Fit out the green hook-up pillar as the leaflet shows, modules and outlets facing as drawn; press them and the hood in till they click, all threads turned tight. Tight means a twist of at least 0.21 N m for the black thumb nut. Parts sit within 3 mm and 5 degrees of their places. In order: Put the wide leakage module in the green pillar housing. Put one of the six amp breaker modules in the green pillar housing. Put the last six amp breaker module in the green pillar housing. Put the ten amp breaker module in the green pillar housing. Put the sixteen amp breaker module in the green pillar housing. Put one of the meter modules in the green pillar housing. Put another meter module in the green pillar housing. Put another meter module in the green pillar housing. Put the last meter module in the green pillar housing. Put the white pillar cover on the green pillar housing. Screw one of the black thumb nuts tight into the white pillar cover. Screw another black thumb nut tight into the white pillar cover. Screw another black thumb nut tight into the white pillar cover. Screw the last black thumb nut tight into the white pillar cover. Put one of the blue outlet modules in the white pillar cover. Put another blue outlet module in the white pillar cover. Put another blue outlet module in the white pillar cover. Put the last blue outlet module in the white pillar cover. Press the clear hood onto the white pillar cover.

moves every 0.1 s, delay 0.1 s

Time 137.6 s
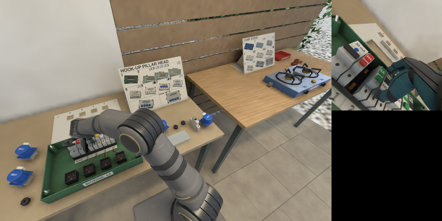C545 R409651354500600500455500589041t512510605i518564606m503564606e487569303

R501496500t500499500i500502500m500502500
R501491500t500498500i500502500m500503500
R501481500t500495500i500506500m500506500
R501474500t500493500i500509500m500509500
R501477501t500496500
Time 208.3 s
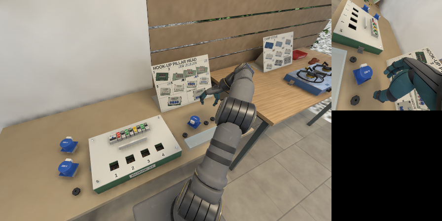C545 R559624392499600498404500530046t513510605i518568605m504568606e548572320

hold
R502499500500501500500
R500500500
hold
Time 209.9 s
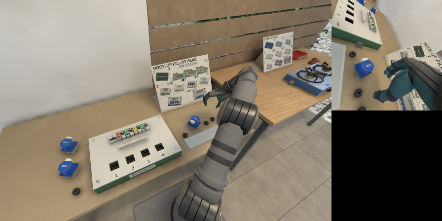C545 R562631392500600500406500534046t513510605i518568605m504568606e549572319

R500567500
R500564500
R500547500
hold
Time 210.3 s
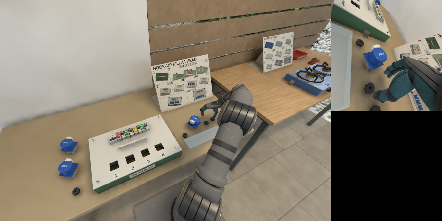C545 R562652392500600500406499534046t513510605i518568605m504568606e552577322

hold
hold
hold
hold
R500511500t500504500i500497500m500496500
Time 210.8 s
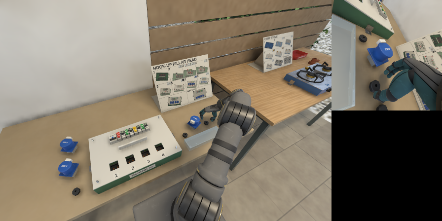C545 R562656392500600501406500534046t513510605i518568605m504568606e553579323

R500522499t500506500i500495500m500494500
R500527499499501500500
R499523500t500505500i500495500m500494500
R499515500t500504500i500495500m500494500
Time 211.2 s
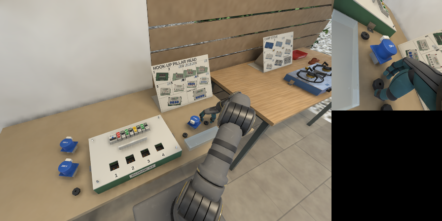C545 R562661392500600500406500535037t513515605i518564605m504564606e553581324

Rt500504500i500495500m500494500
Rt500504500i500495500m500494500
Rt500505500i500494500m499494500
Rt500505500i500494500m499494500
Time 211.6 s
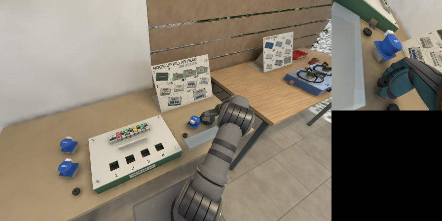C545 R562665392500600500406500535026t513519605i518559605m504557606e554582325

Rt499500500i500494500m500499499
Rt500505499i500498499m500497498
Rt500512497i500495498m501496498
Rt501518495i500493497m500494498
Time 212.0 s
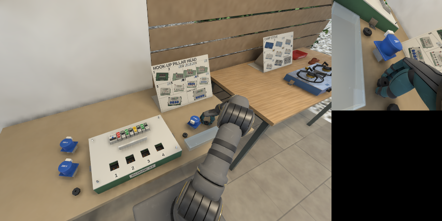C545 R562665392500600500406500535023t513519605i518554606m503554606e554582325

Rt501514496i500494498m500495498
Ri499493498m500494498
hold
Rt500512497
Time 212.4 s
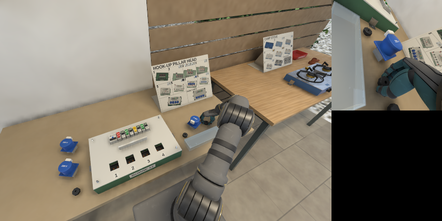C545 R562665392500600500406500535020t513522604i518554605m503555606e554582325

hold
hold
R500486500
R500471500
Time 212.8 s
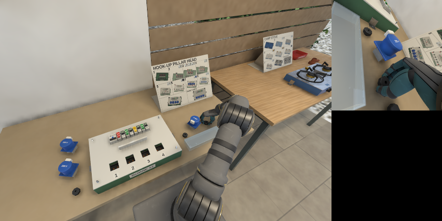C545 R562665392500600500406500535020t513522604i517554605m503554606e554582325

R499451500500499499500
R495440499500497500500
R480441495500494500500
R463450491500491500500
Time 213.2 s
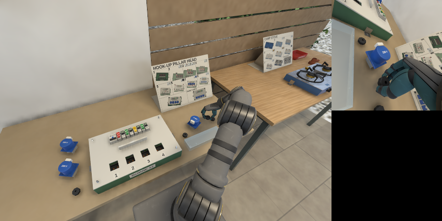C545 R561650392500600500406500534020t513522604i517554605m503554606e552577322

R446465486500488500500t500514497i500491498m501493498
R436478483500487500500t500516495i500490497m501492497
R431488481500487500500t500517495
R428494481499487500500
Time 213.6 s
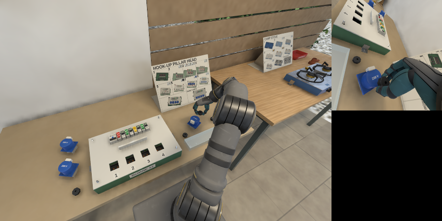C545 R542639387501600501402500520020t513522604i518554605m504554606e543566315

R428497481499487500500
R428499481499486500500
R428499481500486500500
R428500481500486500500t500514496i499493498m500493498
